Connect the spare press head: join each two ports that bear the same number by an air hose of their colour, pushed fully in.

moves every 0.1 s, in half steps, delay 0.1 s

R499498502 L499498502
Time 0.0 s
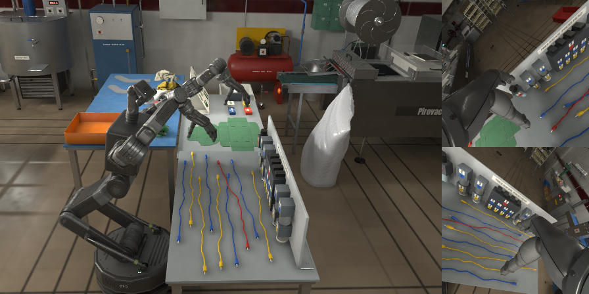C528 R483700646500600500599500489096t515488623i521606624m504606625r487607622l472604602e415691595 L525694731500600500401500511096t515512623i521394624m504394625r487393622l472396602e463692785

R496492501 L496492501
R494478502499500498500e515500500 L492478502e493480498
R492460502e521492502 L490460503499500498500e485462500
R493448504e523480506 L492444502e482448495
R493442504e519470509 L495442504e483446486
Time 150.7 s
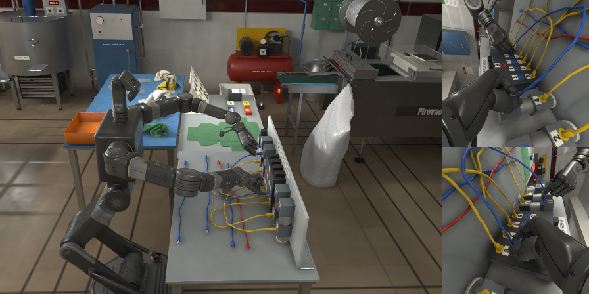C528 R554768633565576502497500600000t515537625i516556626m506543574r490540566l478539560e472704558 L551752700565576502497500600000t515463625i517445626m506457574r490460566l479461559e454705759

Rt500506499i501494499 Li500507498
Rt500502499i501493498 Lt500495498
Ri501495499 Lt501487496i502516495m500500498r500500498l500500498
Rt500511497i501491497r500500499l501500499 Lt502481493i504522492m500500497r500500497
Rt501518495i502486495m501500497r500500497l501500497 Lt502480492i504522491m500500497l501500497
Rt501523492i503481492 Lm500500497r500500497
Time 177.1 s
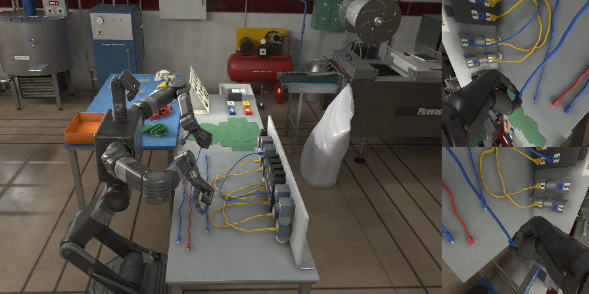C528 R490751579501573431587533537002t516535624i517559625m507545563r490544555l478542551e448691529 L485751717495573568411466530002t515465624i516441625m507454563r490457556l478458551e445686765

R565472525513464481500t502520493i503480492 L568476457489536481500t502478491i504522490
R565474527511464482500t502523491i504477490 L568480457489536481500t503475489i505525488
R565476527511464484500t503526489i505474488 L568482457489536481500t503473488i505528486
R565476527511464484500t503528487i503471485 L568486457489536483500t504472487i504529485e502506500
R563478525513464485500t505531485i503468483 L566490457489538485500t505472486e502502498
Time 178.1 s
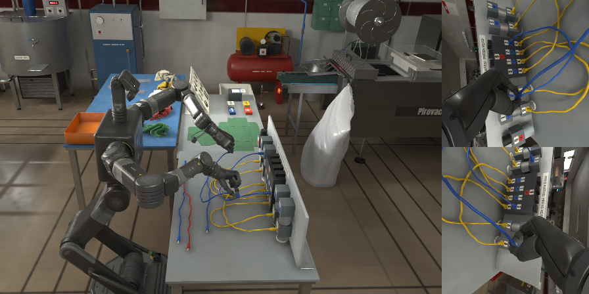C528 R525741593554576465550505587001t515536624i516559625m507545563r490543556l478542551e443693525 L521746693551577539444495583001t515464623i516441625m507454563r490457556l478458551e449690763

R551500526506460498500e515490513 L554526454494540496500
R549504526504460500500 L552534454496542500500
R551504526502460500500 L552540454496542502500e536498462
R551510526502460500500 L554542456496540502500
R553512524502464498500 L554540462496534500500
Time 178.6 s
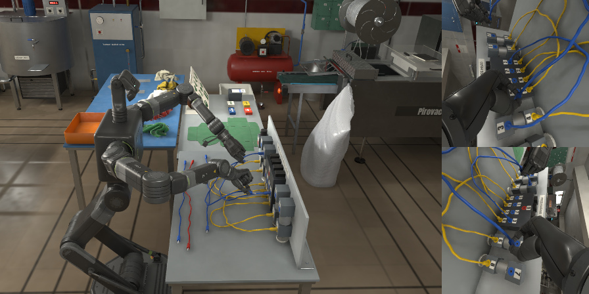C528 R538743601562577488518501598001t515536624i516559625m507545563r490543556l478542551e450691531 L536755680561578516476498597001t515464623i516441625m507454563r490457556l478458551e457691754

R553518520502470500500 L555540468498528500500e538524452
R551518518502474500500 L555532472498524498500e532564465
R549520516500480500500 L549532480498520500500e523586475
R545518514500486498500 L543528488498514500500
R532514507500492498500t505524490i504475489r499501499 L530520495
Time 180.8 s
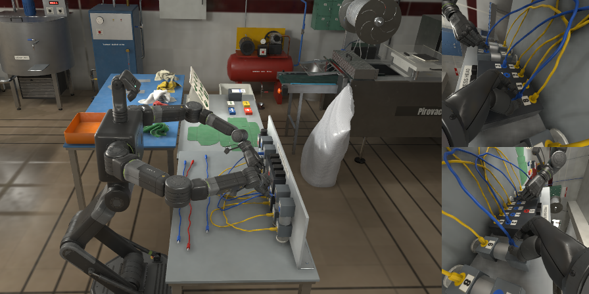C528 R559750605564577507490500599002t516535624i516559626m507545563r489544555l478542551e465706545 L557766673559580501498500600002t517465624i516441625m507454563r490457556l478458551e467711739

R516496501500496498500t500518494i503482493 L518498507498504498500t500486495i502514495
R518498499t500521492i504478491 L520498507t500483493i503517493
R516498499t500524490i505475489 Lt499480492i504521491
Rt500526488i506472487 L514500505500500498500t498478490i505524489
R508498498t500529486i506469484 Lt498475489i504527487
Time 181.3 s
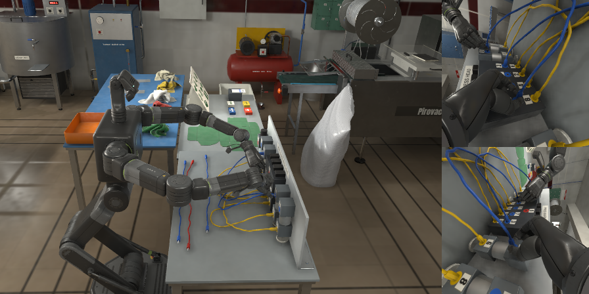C528 R561750605564577508487500599001t518536624i516559626m507545563r489544555l478542551e466707548 L559766674560580499500501600001t519464623i517441625m507454563r490457556l478458551e467713736

Rt500530485i507468483 Lt498472487i503530484
Lt499473487
hold
R504498500500500498500t499516494i503482493 L504498504t499486495i502516494
R498498502t500500501i501500500 L500498502500500500500t500501500i499500500
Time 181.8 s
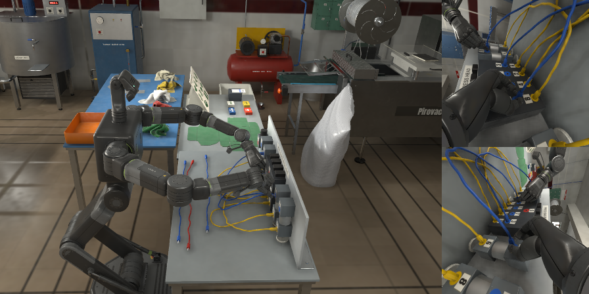C528 R561750606564577509487500599001t518536624i516559625m507545563r489544555l478542551e466707548 L559766673560580499501501600001t519463623i516441625m507454563r490457556l478458551e468714736

R496498502500500500500t500499500i500501500 L498498500i500499500
Rt500499500i500502500 Lt500501500i500498500
Rt500499499i500502500 Lt500501500
Rt500498500i500502500
Rt500497500i500503500 Li500499500
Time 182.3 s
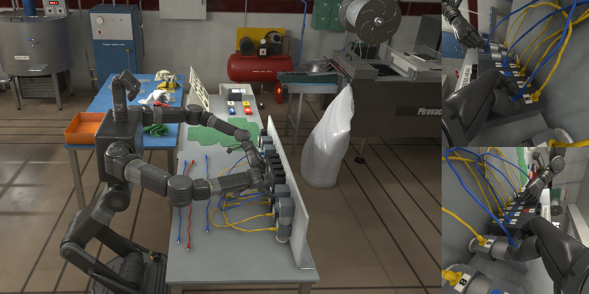C528 R561750606563577509487500599006t518533624i516563626m507545563r489544555l478542551e466707547 L559766673560580499501501600005t519467624i516438625m507454563r490457556l478458551e467713737

Rt500498500
Ri499501500m500500501r500499501
R496496502t498499500m500499505r500498504l501498503 Li500501500
Rt498499500m500499507r501497505l501497506 L496498502
Rt498499500m500499504r500498507l500499503
Rt498499500m500498504r500499505l501498503
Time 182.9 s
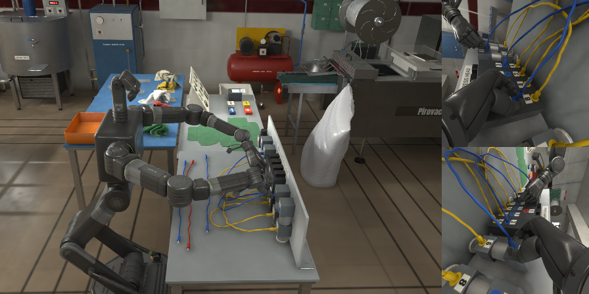C528 R561750606564577509487500599009t517531624i515565626m507544567r490541559l478540554e466707547 L559766673560580499501501600005t519467624i516438625m507454563r490457556l478458551e467713737

Rm500499504l501499503
Rr500500502
R494498500r500500502 L494498502
R480502501500506498500m499501502r500500502l500500502e489490483 L480502501500496496500
R464506502500510496500t500501500i500498499m499501502 L464506498500494490500t496503501i499499500m499502511r500503510l501503509
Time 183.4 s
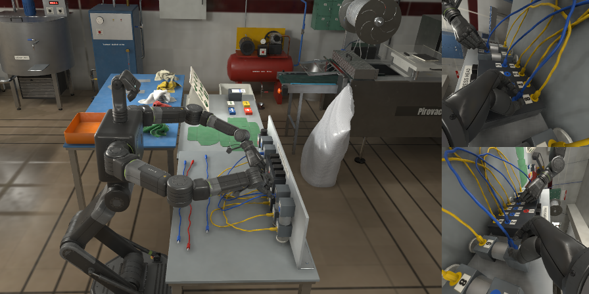C528 R561750606564577509487500599009t515530624i515565626m507542572r490540565l479539558e465706546 L559767673560580499501501600005t519467623i516438625m507454563r490457556l478458551e467713739

R462504504500512496500t500504499i501494498l500500501 L460506498503494488500t496502501m499502508r500503508l501502506
R470504503500512498500t500501501i500498500 L468504499500494490500e493472520
R486500503t501504499i501495499 L484500499m500500502r500500502l500500502
Rt501509497i502491497m500500497r500500497l501501498 Lm500500502r500500502
Rt500499500i500501500m500500501r501500500l501500500 Li500501500r500500502
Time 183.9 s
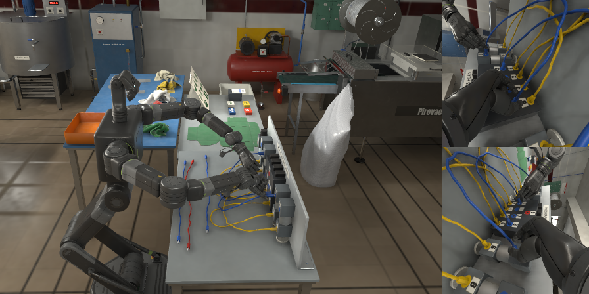C528 R554751606566575503496500600005t515532624i516561625m506543574r490540566l478539560e461703540 L552768673566575502496501600007t515469624i515437625m506457571r490460564l479460557e465708744

Rt499499501i499502501m500500501r500500501 Lt500497500i500502500m500500503r500500502l500500502
Rt499499502i499502502l500500501 Lt500495500i500504500
Rt500502501 Lt500495500i500504500
Rt500504500i500496500 Lt500495500i501505500
R498498500t500505500i500496500 Lt500495500i501505500
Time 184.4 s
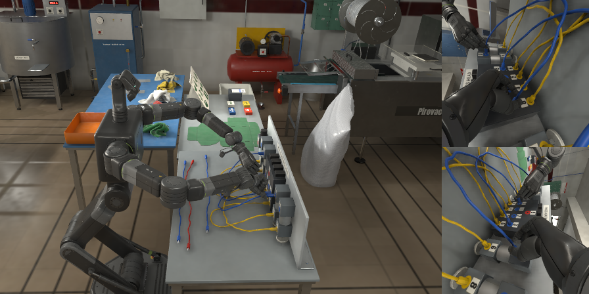C528 R554751606566575503496500600001t515535625i516559625m506543574r490540566l479539559e461703540 L552768673565576502496501600001t515464625i516440625m506457574r490460566l479461560e465708744

Rt500505500i501496500 Lt500495500i501505500
Rt500505500i501496500 Lt500495500i500505500
Rt500506500i501495500 Lt500493500i500506500
Rt500508499i501494499 Lt500492499i501507499
Rt500506499i501493498 Li501506498
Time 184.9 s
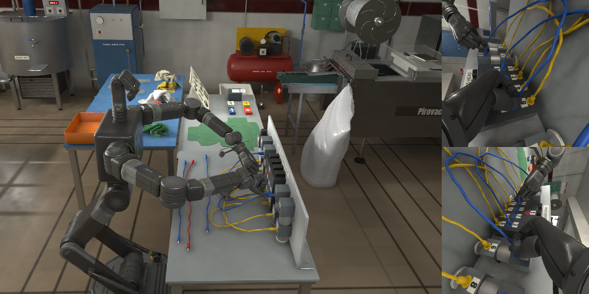C528 R554751606566575503496500600000t515537626i516556627m506543574r490540566l479539560e461703540 L552768673565576502496501600000t515462626i516444627m506457575r490460566l479461560e465708744

Rt500509497i501492498r500500499 Lt501485495i502514496m500500498r500500498l500500498
Rt501515495i502485495m500500497r500500497l500500498 Lt502478492i504520492m500500497r500500497
Rt501522492i503479492l501500497 Lt502477491i504522491l501500497
Rt502523491i504479491m500500497r500500497 Li504520492m500500497r500500497l501499497
Rm500500497r500500497l501501497 Lt502475491m500500497r500500497
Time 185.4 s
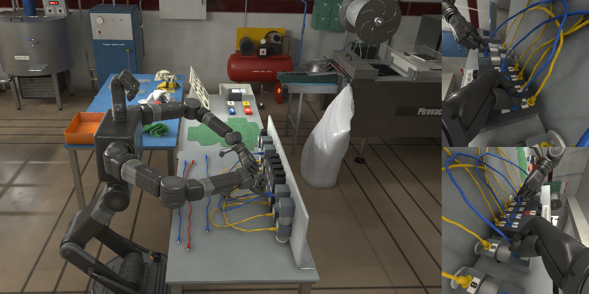C528 R554751606566575503496500600000t516538626i518554626m506543572r490540564l479539557e461703541 L552768673565576502496501600000t515461626i516447626m506457572r490460564l479461557e465708743

Rm500500497r500500497 Lm500500497r500500497l500500498
Ri504480492m500500497r500500497l501501498 Lm500500497r500500497l500500498
R504494500m500500497r500500497l500500498 L504494504502500500500m500500497l500500498
R508492498498500498500m500500497l500500498 L510490504502502498500m500500497r500499497l500499498
R518490497496496498500m500500497r500501497l500500498 L520490505504504498500m500500497l500499498
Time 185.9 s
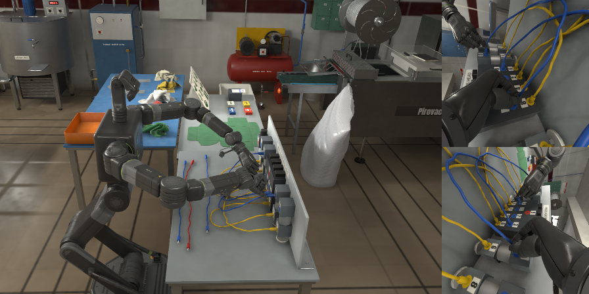C528 R554751606565576503495500600000t515538626i516554626m506543567r490540560l479540554e461703541 L552768673565576502496500600000t515461626i516446626m506457567r490460559l479460554e465708743

R526490497492494496500m500500497l500501498 L528490507506506496500m500500497r500499498l500499498
R534492500492494496500r500501498 L538492508506506496500m500499498r499499498l500499498
R538496498494494496500t500519493i503483493m500501498r500501499 L544494510506504496500m500499498
R538498500t499512496i502488496m500501499r500502499 L542496508504502496500t501480493i503517493r499499499
R536500500498500496500t499510497i502491497m500501502r500501501l500500501 Lt500487496i502512496m500500501r500499501l500500501
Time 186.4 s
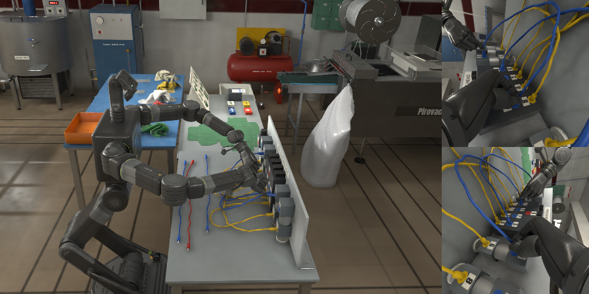C528 R556750606566575503490505599000t517540625i516553626m506544564r490541557l478541552e464704544 L553766674565576503501495600000t515460626i516446626m506456564r490458556l478458551e466710740

Rm500500503r500500503l501499502 Li502511496m500500503r500500502l501501502
Rm500500504l501499503 Lm500500504r500500503l501501503
Rr500499503 Lr500501503
hold
Rl500500501 Lm500501502l500501501
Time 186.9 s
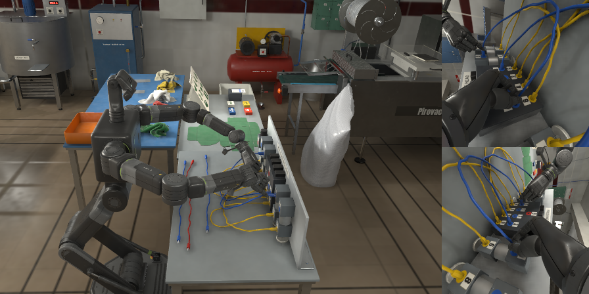C528 R556750606566575503489506599000t518540625i518554626m506544568r490541561l479540555e465705546 L554767673565576503502494600000t516460626i517445626m506456567r490459560l479459554e467711739

R532500497m500499501
R530502495
hold
R532500493
hold
R534500494
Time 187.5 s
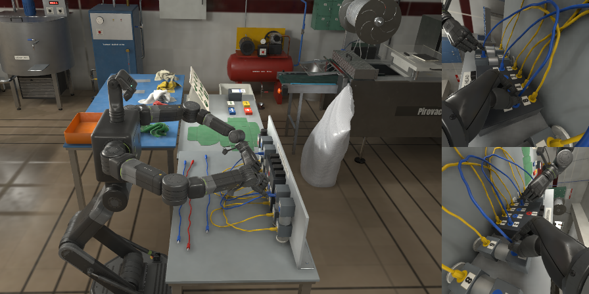C528 R556750605566575503489506599000t518540625i518554626m506543569r490541561l479540555e465705545 L555767674565576503502494600000t516460626i517445626m506457569r490459560l478460555e467711739

R528506499
R528504501
R528502503
R530500503
R530498503
R530496501
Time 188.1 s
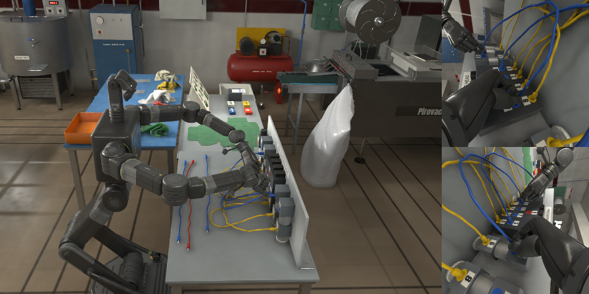C528 R557750605566575502490506599000t518540625i518554626m506543569r490541561l479540555e465705546 L555767673565576503502494600000t516460626i517445626m506457569r490459560l478460555e467711739

hold
R528500499
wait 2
R516500503506506498500 L520498505494494496500
R504500504510510498500e485488479 L510500502490490498500
R498500506510510500500 L502500502490490498500r500500501l501500501
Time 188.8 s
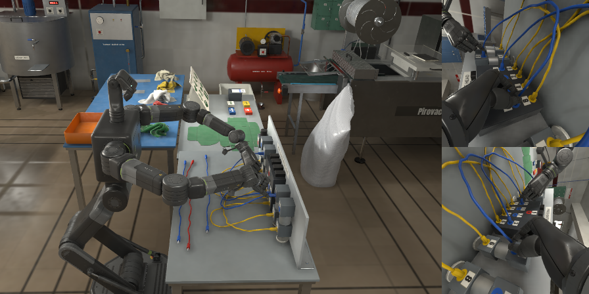C528 R557750605566575503491505599000t518540625i518554626m506543569r490541561l479540555e464705545 L554767673565576503501495600000t516460626i517445626m506457569r490459560l478460555e466711740

R494500506506508500500 L498500500492492498500t500488496
R496500506504506500500t498505498i500495498m500500501r500500501l500500501 L498500500t500494498i500506498m500500501r500500502l501500501
R498498504t498495499i499505499m500500504r500500502l500500502 L500498502498498500500t500504499i499497499m500500504r500500502l500500502
Rt498489499i498511499m500500505r499501503 L502498502t500511499i499490499m500500505r500500502l500500503
Rt498488499i498511499r500500502l500500502 Lt500512499i499489499m500500502r500500502l500500502
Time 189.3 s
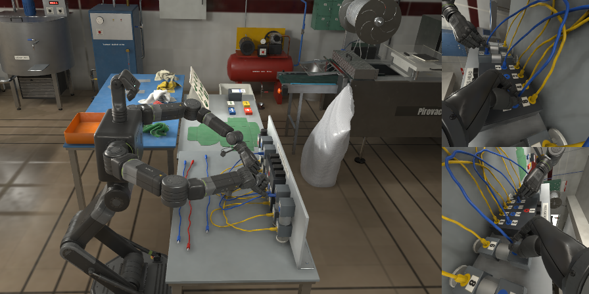C528 R556751605565576503497499600000t516538625i516557626m506543571r490541562l478540556e462703542 L554767673565576502496501600000t515462625i516444626m506457571r490459562l479460557e465709743

Rt499490500m500500502r500500502l500500502 Lt500511499i499489499m500500502r500500502l500500502
Rt500496500 Lt500505500i500496500r500500502
Ri500501500r500499502 Lt500501500i500499500
Ll501501501
R498496502l501499501 Lr500501501
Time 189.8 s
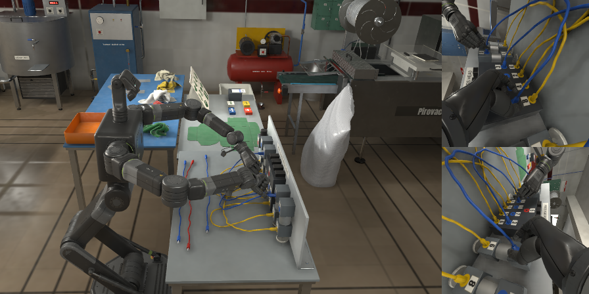C528 R556751605566575503497499600013t515527624i515566625m506543574r490541565l478540559e462703541 L554767673565576502496501600013t515473625i515433625m506457574r490459565l478460559e465709743

L498498500
L498496500
R496492502 L496492500
R484478499496498500500 L484476503502500500500
R470460499494500498500 L469458511506498500500e491448520
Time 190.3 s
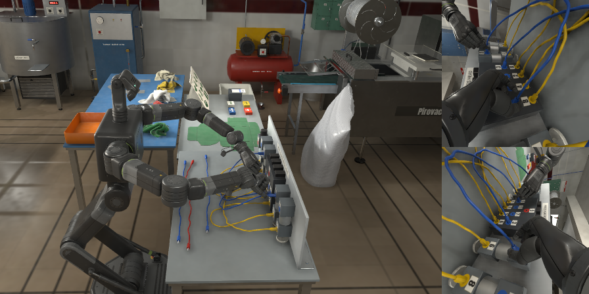C528 R556750606566575503497499600013t515527624i515566625m506543574r490540566l479539560e461702541 L554766673565576502496501600012t515473625i515433625m506457574r490460566l479461560e465707744

R452448498492512498500 L453440528508488500500e481412531
R440446495492524498500 L440432543508478500500e468396539
R438456497494534498500 L438436553504470500500
R446472500498538500500 L443448558502462500500
R454492500500538500500 L451468558502458500500
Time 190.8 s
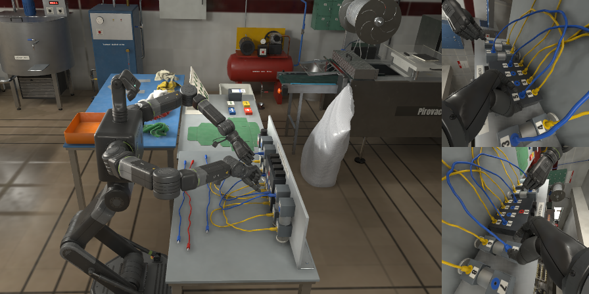C528 R544739604566574487514505599013t515527624i515566625m506543574r490540566l479539560e454686535 L541752683564575516480495598012t515472625i515433625m506457574r490460566l479461560e456688754

R462494498500540500500 L459468558502458498500
R464496498500540498500 L461472556500458498500
R466496498500540498500 L461474556500458498500
R464500498500540498500 L459480556500458498500
R464504498500540498500e511496513 L459484558502460498500e475492521
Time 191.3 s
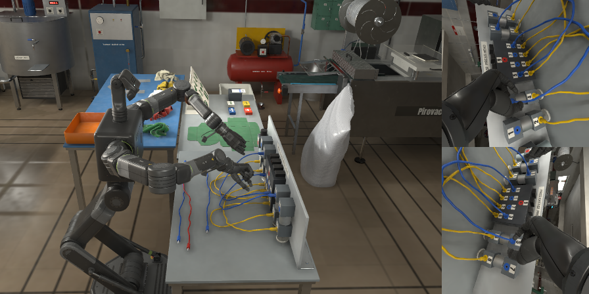C528 R534738603559573466546505589013t515527624i515566625m506543574r490540566l479539560e453685535 L531745698555574539446495584012t515472625i515433625m506457574r490460566l479461560e448689763

R462508498500540500500 L457490560502460500500
R460512498498540502500 L455494562504460502500
R460514498498538502500 L453500564504460504500
R456520496498538504500 L451508568504458504500
R454524496498538504500 L449516568504458506500
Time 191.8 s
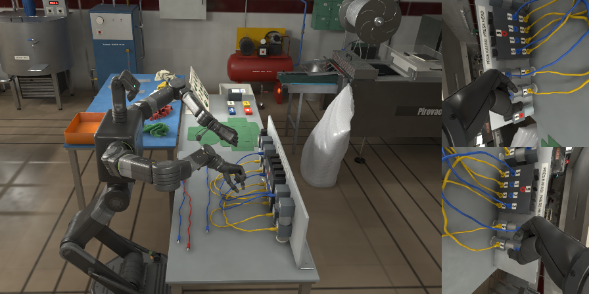C528 R524742601544573448573506569013t515527624i515566625m506543574r490540566l479539560e457685540 L519744714537574556421493561012t515472625i515433625m506457574r490460566l479461560e442688768

R452530496496540506500 L447522570504460506500e477504519
R450534496494538506500 L443530574506462508500
R448538494494538508500 L440538577506460510500
R444548493496538510500 L438548577505462512500
R444552491495538512500e528520535 L439552573505464512500
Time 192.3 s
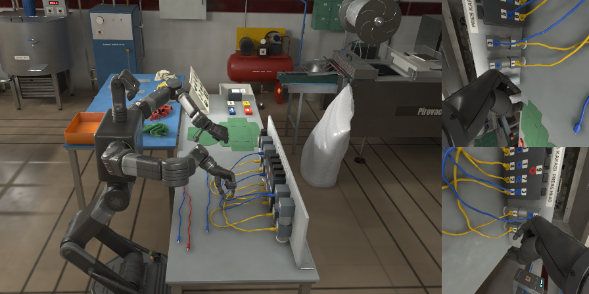C528 R511750599520573434591512541013t515527624i515566625m506543574r490540566l479539560e465687548 L505752734510573567406486530012t515472625i515433625m506457574r490460566l479461560e435692773

R440560491495538512500e530526539 L439558573506464510500
R440566491494536510500 L441562571504466508500
R442576491496536506500 L445570568504468504500e475528515
R444584491496534502500 L449576562504472500500e479528511
R458578492498524496500 L462568544504480496500
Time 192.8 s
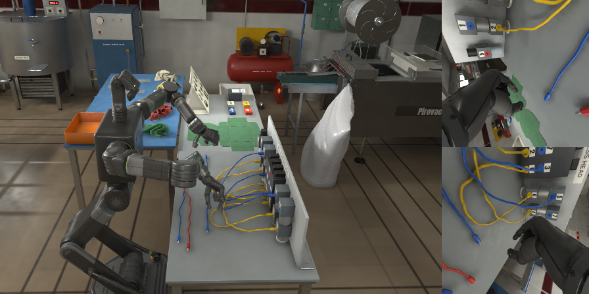C528 R497765598494571430597520512013t515527624i515566625m506543574r490540566l479539560e470695556 L490766750487571569402479503012t515472625i515433625m506457574r490460566l479461560e430698777

R474562495500514494500 L475556527502486494500
R488540495500506494500 L488536509500494494500e496526502
R494522498500502496500 L494520502500498494500e494526502
R498508498500500496500 L498508498
R500502498 L498502498
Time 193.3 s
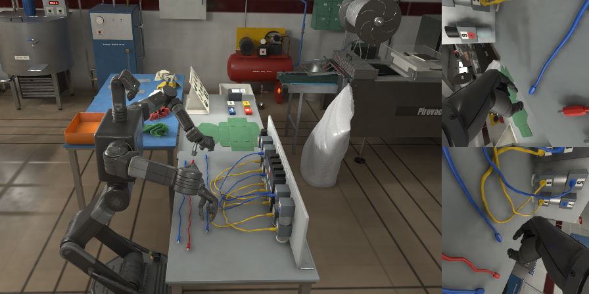C528 R491780597488570430599516500013t515527624i515566625m506543574r490540566l479539560e473705560 L485780757482571569402483492012t515472625i515433625m506457574r490460566l479461560e427705779

hold
R498500498
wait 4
R500500496 L500498498
L502498496
hold
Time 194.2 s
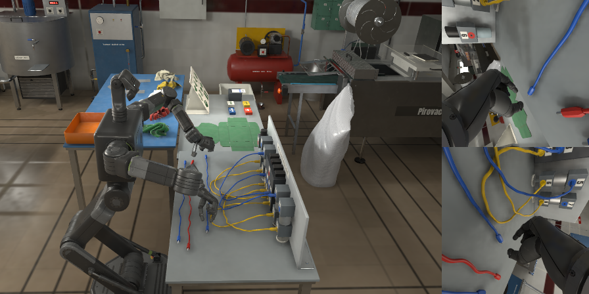C528 R491780597489571430599516500013t515527624i515566625m506543574r490540566l479539560e473705560 L485780757482571569402483492012t515472625i515433625m506457574r490460566l479461560e427705779

hold
hold
R498506498500500496500 L498504498500500494500
R498514500500500490500 L498512498500500490500
R496530500501502482500 L496528498501500482500
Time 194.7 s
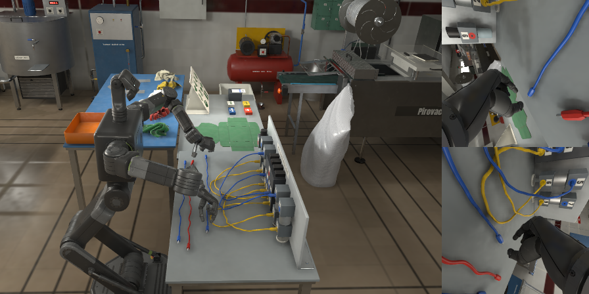C528 R491782597491571430599513500013t515527624i515566625m506543574r490540566l479539560e473707560 L485781757485571569401487492012t515472625i515433625m506457574r490460566l479461560e427706779

R496538500501502478500 L498538496503500478500
R496542498501500482500 L498540496501500480500
R498534498501500488500e503522512 L498534496501500488500
R500522498 L498522498500500494500
R500512500 L498514498
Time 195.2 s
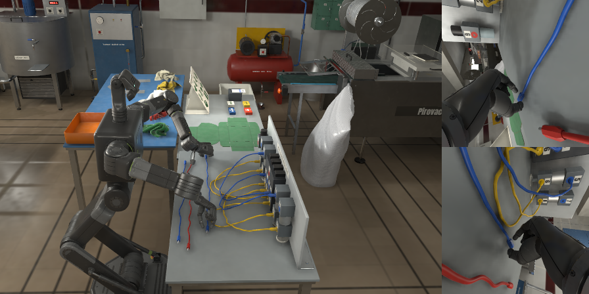C528 R491790597499572430600500499013t515527624i515566625m506543574r490540566l479539560e473713563 L485790757494572569400499492012t515472625i515433625m506457574r490460566l479461560e428710778

R498506498
hold
Li500501500
Rt500502500i500498500 Lt501497500i500502500
Rt500504500i500496500 Lt500495500i500504500
Ri500495500
Rt500504500i500495500 Lt500495500i500504500
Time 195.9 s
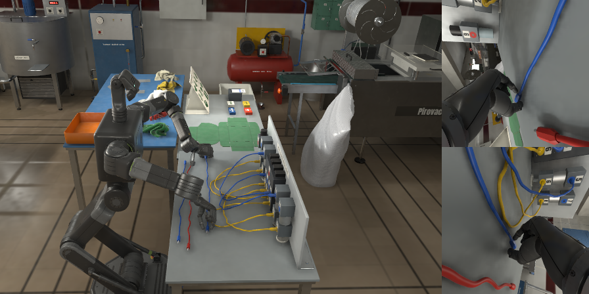C528 R491791597499572430600500499010t515530624i515565626m506543574r490540566l479539560e474714564 L485791757494572569400500492008t515470625i515435625m506457574r490460566l479461560e429711777

Rt501504500i501494500 Lt500495500i500505500
Ri501493500 Lt500495500
Rt500504500i501493499 Lt501495500i501505500
Rt500499500i501495499 Lt501494498i501507498
Rt501511496i503485495m500500499r500500499l500500499 Lt502482493i503519493m500500498r500499498l500500498
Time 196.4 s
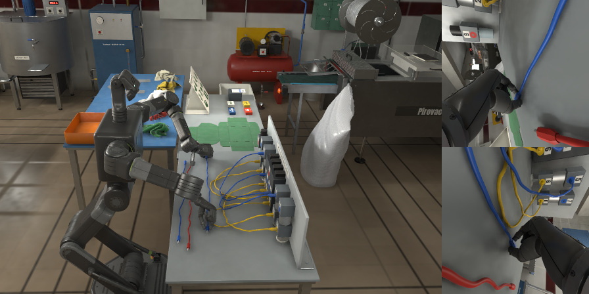C528 R491791597500572430600500499004t515534624i515561626m506543574r490540566l479539560e474714564 L485791757494572569400500492002t515465625i515438626m506457574r490460566l479461560e429711777

Rt503524490i505474488m500500497r500500497l500500497 Lt504471486i506530485m500500497r500500497
Rt504533485i507467483l501500497 Lt503475489i505525489m500500497l501500497
Rm500500497r500500497 Lt503475489i505526488m500500497r500500497
R498500498m500500497r500500497l501501497 Lt504472487i506528486m500500497r500500497l501499497
Rm500500497 Lt504469485i506531484m500500497
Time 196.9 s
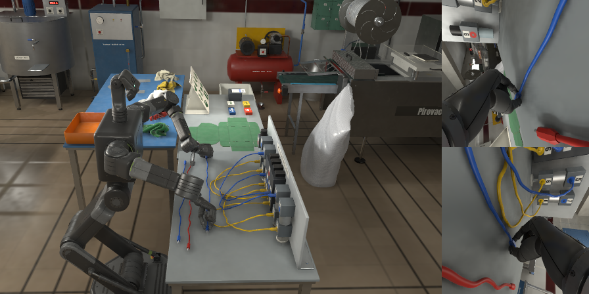C528 R491791597499572430600500499001t515535624i516558626m506544571r490540563l479539557e474714564 L485791757494572569400500492000t515463624i516440625m506457571r490460563l479461557e429711777

Rm500500497r500500497 Lm500500497r500500497l500500498
Rm500500497r500500497l500500498 Lm500500497l500500498
R498486498500500504500 L498486496500500504500t505469485m500500497r500499497l500500498
R498462500500500510500m500500497r500501497l500500498 L498462496500500510500e498474504
R494430498499500520500t504528487i506471485m500500497l500501498 L494430492499500520500t504472487i505528486m500500497r500499498l500499498
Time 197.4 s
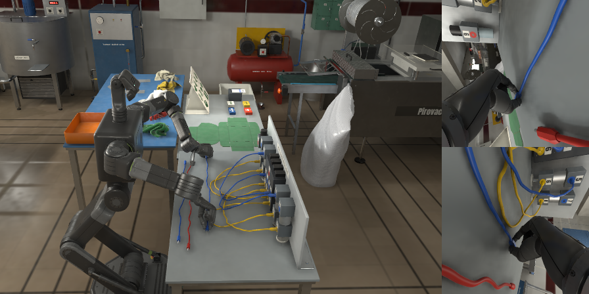C528 R491790597498571430600502499001t515535624i516558626m506544567r491540559l479540553e474712563 L485790756493572569400498492000t515463624i516440625m507456566r490460559l479460553e429710778

R484408495501500530500t503520492i504478491e493426474 L485406485499500530500t503480492i503521491r499499498
R472400489500500536500t502514495i503485494m500501497r499501498e489404475 L471398479498500536500t502487495i502514495m500499498
R459406482500498538500t502515495i503483494l500501499e481408471 L457404472498502538500t503483493i503518493l500499499
R443418473500496540500t502519493i503479492r499501499e473412467 L443416465498504540500t503479492i504521492m500499499r500499499e498474498
R430436465500496540500t502522491i503476489r500502500e468436461 L432434459498504540500t503476490i504524490r500498499l500499499e506474498
